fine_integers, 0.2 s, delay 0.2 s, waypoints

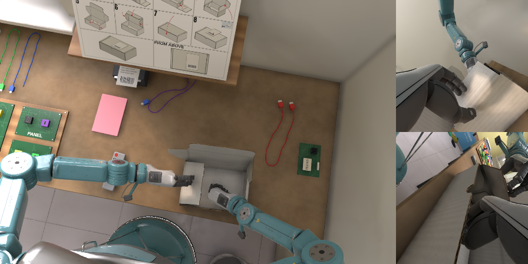R 377 -274 16, 37 -7 -93, 19 98 0, 0, tips 11 39 122, 22 45 121, 4 49 125. L 390 -141 99, 19 -60 -78, 6 80 -60, 39, tips 15 -19 124, 21 -73 125, 4 -75 125. Base. Camera 292 -204 1286, 22 3 -98, 14 -99 0
37696,-27409,1624,2599,27424,-515,0,1123,3881,12215,2151,4480,12117,434,4937,12492,39025,-14082,9857,-86,27905,-9362,3939,1532,-1927,12441,2140,-7255,12526,449,-7477,12537,0,0,0

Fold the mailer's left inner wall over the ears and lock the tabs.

37631,-27870,645,2631,27466,-578,0,1245,4089,12107,2322,5463,12588,438,4876,12459,39338,-14845,9057,683,27059,-6060,4052,1553,-1884,12481,2072,-7496,12567,451,-7494,12542,14,47,-2
